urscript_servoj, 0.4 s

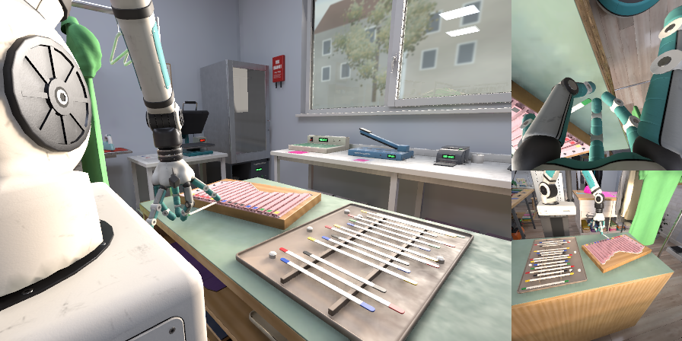R joints -55 28 116 -4 33 -48, 344 387 50, 5 1 -100, -27 96 0, 17, tips 0 -17 147, 113 -37 129, 10 13 147, -10 13 147, -112 -37 129. Torso joints 706. Base. Camera 100 -234 299, 62 75 -21, 77 -64 -2
servoj([-0.9531, 0.4867, 2.0308, -0.0624, 0.5806, -0.8422])
rq_move(228)
set_thumb([0.000, -0.017, 0.147])
set_index([0.113, -0.037, 0.129])
set_middle([0.010, 0.013, 0.147])
set_ring([-0.010, 0.013, 0.147])
set_little([-0.112, -0.037, 0.129])
set_torso([0.706])
set_base([0.000, 0.000, 0.0000])

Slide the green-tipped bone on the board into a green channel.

servoj([-0.9183, 0.5533, 1.9561, -0.0537, 0.5925, -0.8849])
set_index([0.112, -0.037, 0.129])
set_middle([0.009, 0.013, 0.147])
set_base([0.000, 0.000, -0.0004])
